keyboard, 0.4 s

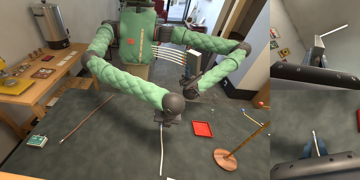R 160 554 379, 3 97 24, 99 0 -13, 22. L 263 287 517, -34 -93 -14, 80 -36 48, 22. Camera 1407, 2 65 76, 100 -3 0

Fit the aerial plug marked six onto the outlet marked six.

R> d2 f31 w14 L> x22
